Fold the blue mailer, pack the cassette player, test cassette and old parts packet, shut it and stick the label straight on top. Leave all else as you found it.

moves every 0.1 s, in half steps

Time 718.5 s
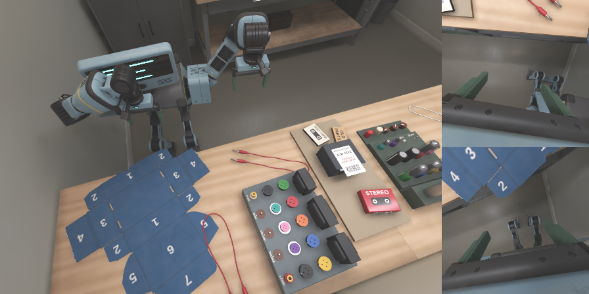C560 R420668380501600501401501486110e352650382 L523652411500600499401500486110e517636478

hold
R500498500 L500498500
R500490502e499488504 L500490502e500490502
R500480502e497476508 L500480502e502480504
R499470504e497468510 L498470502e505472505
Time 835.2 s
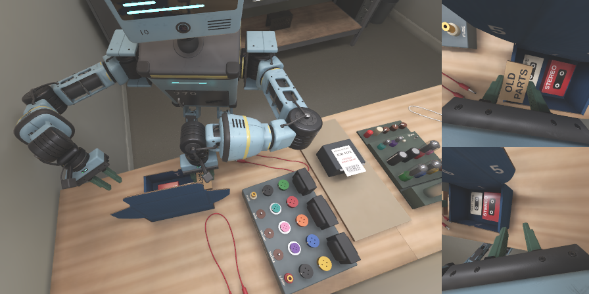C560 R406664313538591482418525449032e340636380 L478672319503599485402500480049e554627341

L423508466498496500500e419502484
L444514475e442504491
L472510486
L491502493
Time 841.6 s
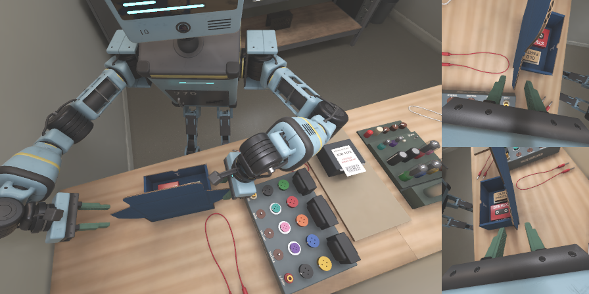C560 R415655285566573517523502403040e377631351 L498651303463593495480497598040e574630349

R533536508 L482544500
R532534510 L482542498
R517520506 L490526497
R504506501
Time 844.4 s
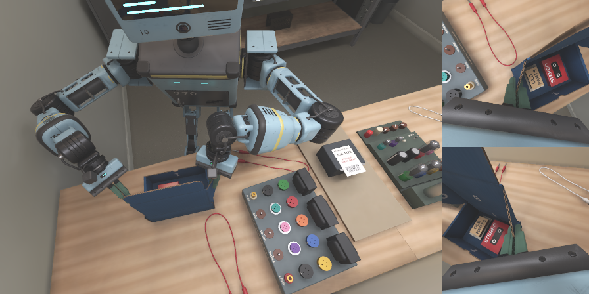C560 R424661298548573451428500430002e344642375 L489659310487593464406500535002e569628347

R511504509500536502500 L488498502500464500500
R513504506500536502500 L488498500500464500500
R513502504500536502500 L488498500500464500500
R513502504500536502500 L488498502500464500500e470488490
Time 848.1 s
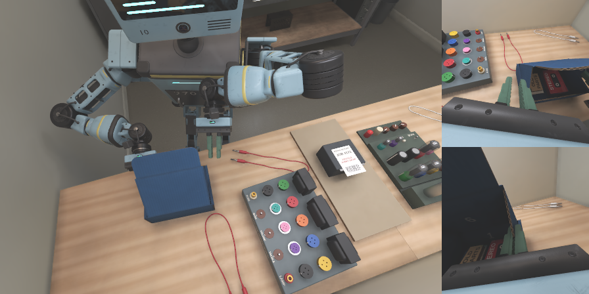C560 R428673311520513403402499479002e343662384 L491653332498563422402513512016e558590355

L506456467515534492500
L495456462515534492500e572522525
L491454461515534490500e550528514
L489458463515534488500e531520508
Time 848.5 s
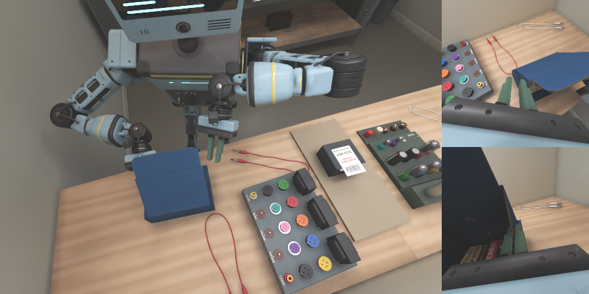C560 R428673311520513403402499479002e343661384 L490643323484572432409516539016e575595360

L484464468517532490500
L470474474517532490540
L457486479517532490540
L446498485517532488540
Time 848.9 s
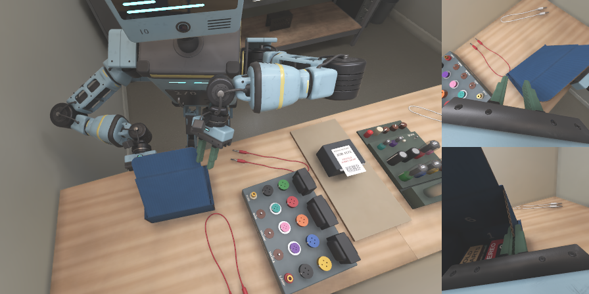C560 R428673311520513403402499479002e343661384 L483638318475582448423516562039e574596359

L438504488515532488528
L434506490515532490500
L434506492517532490500e438502472
L436508492517532490500
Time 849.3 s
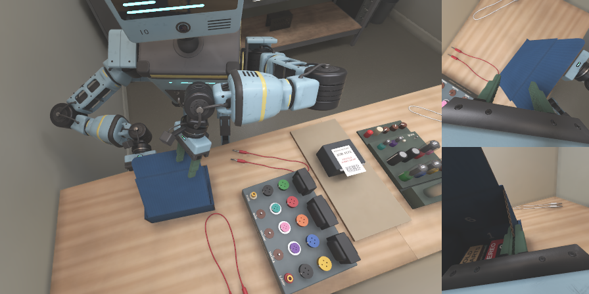C560 R428673311520513403402499479002e343661384 L470639316472589463440514578060e560597352

L436506492517532490500
L436506490517532490500
L436506490517532490500
L436506492517532490500
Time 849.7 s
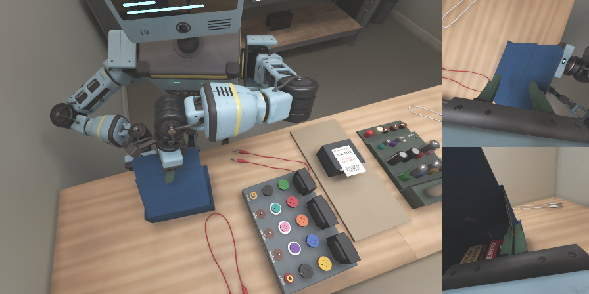C560 R428673311520513403402499479002e343661384 L454640314473595485465505593060e544600346

L438506492515532490500
L452514502515524494500e429512493
L473528522516512498500
L490542530514502502500
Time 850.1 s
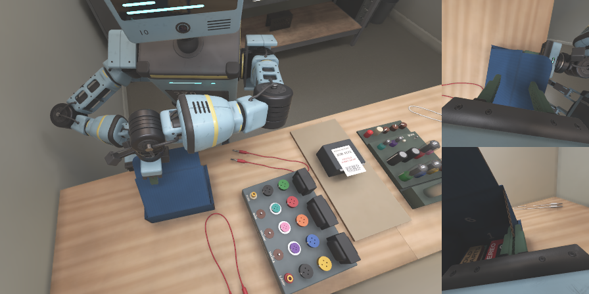C560 R428673311521512403402499479002e343662384 L445644316476597501479494598059e529604344

L493552527513500504500
L498556514502500502496
L500552500486500498500
L504544487471498494485
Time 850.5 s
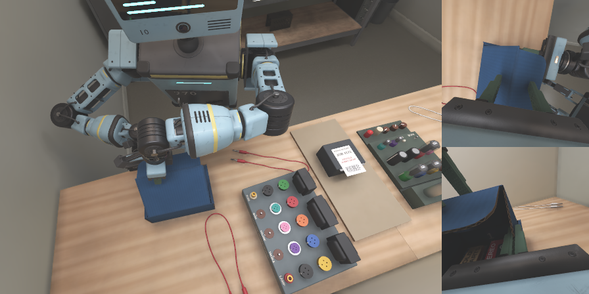C560 R428674311521512403402499479002e342662384 L445653319475597501479494598055e531609342

L506534481465498492500e507482505
L507528479462498491489e503476508
L507524479462500491500e501478508
L506520485473500493500e499484506
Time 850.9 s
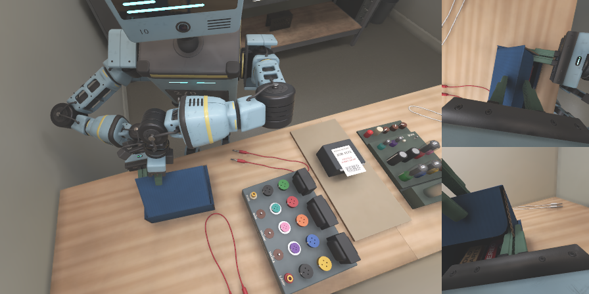C560 R428674311520513403402499479002e343662384 L446658315481594472480525595033e531604344

L505514489488500498500
hold
R500498500 L503508496498498500500
hold
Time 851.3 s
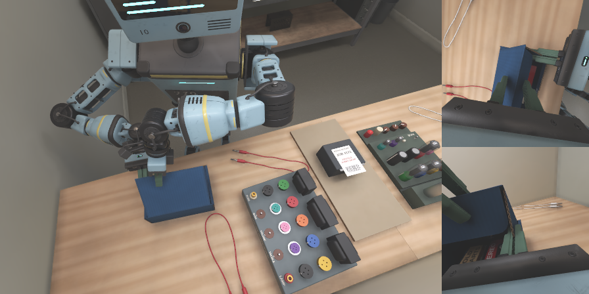C560 R428673311520513403402499479002e343662384 L446658314482593469480528594033e531603344

hold
R500498500500500500513
hold
hold
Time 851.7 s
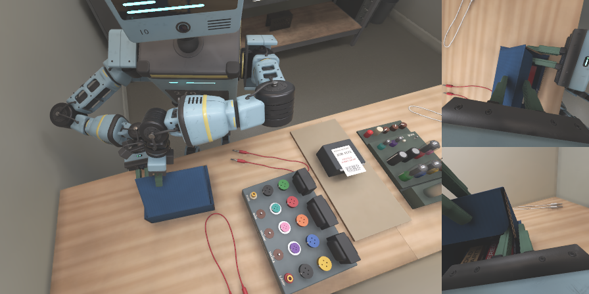C560 R428673311521513403402499479015e343661384 L446658314482593468479528594033e531603344

hold
R495500521492500499500
R486494562479500495500
R473490568481492492500
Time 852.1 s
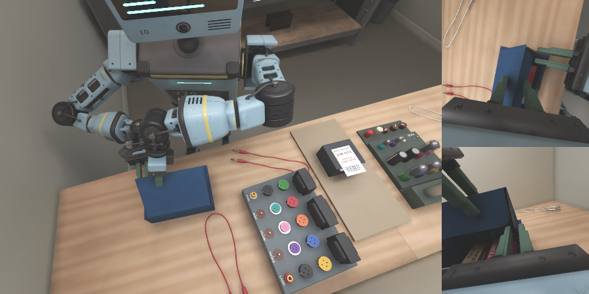C560 R426672320522504402402499478015e341664389 L446658314482593468479528594033e531603344

R460492533496480497500
R452494500514474500500 L502512502494500499500
R448490485527478503500 L500524512483500496500
R455488482533484504485 L498532516475500493500
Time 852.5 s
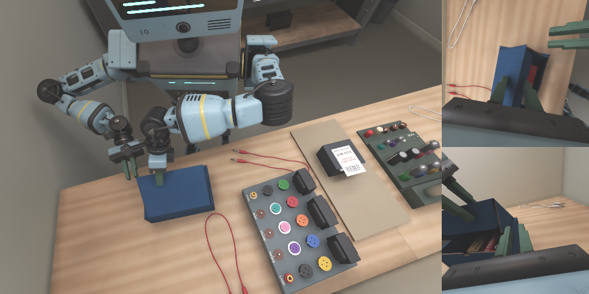C560 R415670320537516408407503463015e329650405 L445661316484590461480536591033e531602345

R469488482533486504500 L498534516473500493500
R484490484533488504500e493450507 L500534514473500495500
R496492486533492502500e500458488 L500536512473500495500
R504494487534494502500e505472477 L499536510473500493500
